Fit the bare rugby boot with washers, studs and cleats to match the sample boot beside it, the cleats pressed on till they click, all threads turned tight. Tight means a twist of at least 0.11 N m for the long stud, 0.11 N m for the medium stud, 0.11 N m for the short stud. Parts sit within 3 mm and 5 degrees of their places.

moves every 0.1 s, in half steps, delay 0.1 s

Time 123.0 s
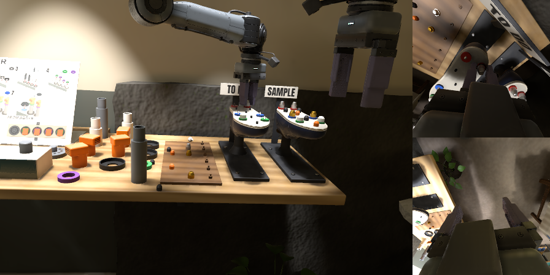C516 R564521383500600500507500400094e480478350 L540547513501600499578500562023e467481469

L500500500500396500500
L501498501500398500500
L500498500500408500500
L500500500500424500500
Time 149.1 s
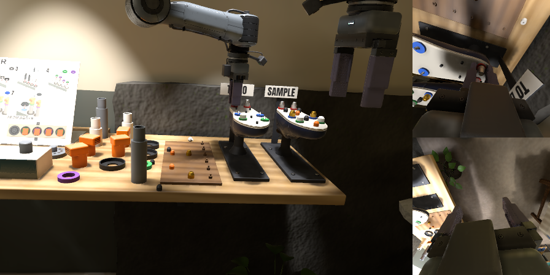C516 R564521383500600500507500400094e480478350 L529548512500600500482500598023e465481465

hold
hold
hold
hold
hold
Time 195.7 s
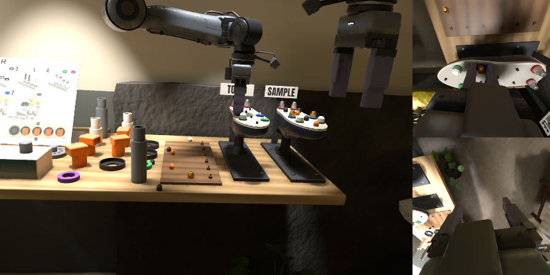C516 R564521383500600500507500400094e480478350 L529546479500600500516500599024e451485463

L476472476501460501500
L466494469500438503500
L466514469500422500503
L468524473500416500500
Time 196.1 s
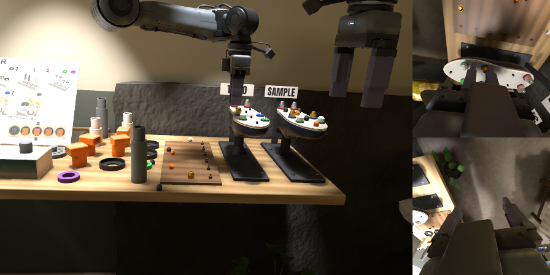C516 R564521383500600500507500400094e480478350 L524542474500600500486500599024e447486452

L472528474500416500500
L476528476500416500500
L477528477500416500503
L477528477500414500500
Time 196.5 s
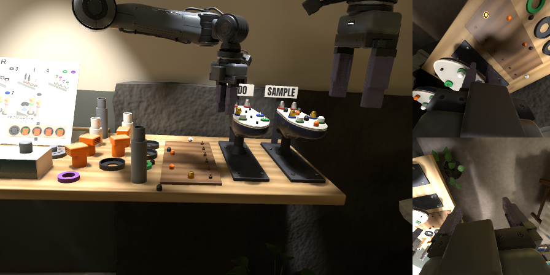C516 R564521383500600500507500400094e480478350 L518547468500600500429500570027e434487456

L477528477500414500500
L479526479500416500500
L479526482500416500500
L479526482500414500500
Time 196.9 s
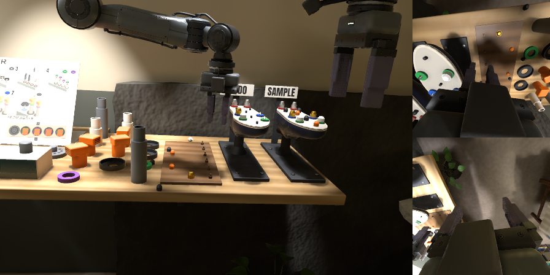C516 R564521383500600500507500400094e480478350 L513554464500600500401500512027e426486460

L480528480500414500500
L480528480500416500500
L480528480500416500500
L477530480500414500500
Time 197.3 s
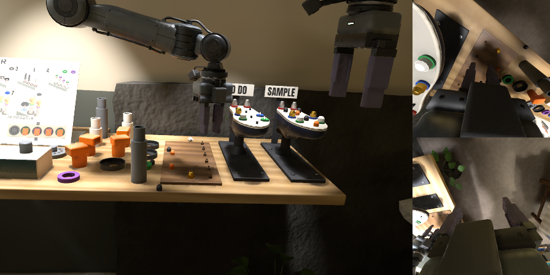C516 R564521383500600500507500400094e480478350 L508560459500600499414500448027e420485461

L479530479500414500500e487498479
L479530479500416500500e490498470
L477534477500416500500e493496467
L477536477500418500500e497496460
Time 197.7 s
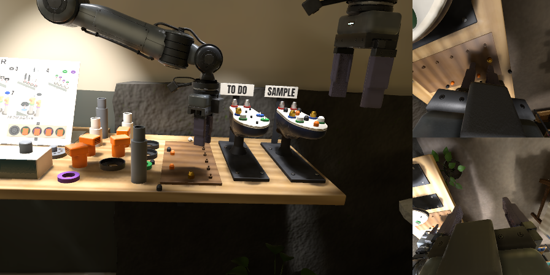C516 R564521383500600500507500400094e480478350 L504566455500600499464499407027e417485457

L477538480501424501500e503496452
L482536484501436501500
L489532489501452499500
L496526496501472499500
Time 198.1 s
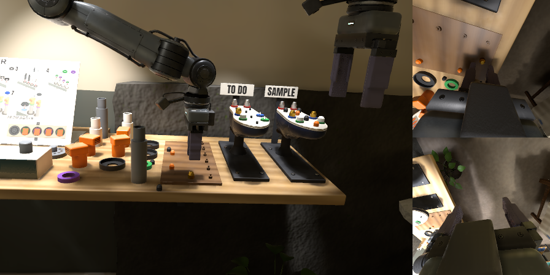C516 R564521383500600500507500400094e480478350 L499575450500600500522500402027e418484447

L499520499500490500500
L500510500
hold
hold
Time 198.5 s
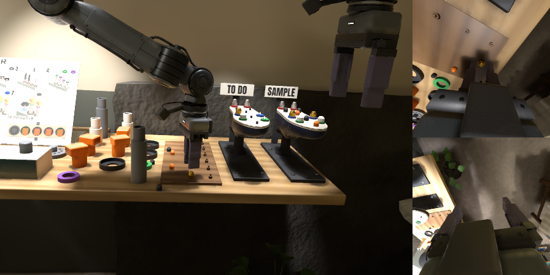C516 R564521383500600500507500400094e480478350 L498579450500600500534500406027e419483443

hold
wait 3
L503510500
L503520500
L503524500e511504506
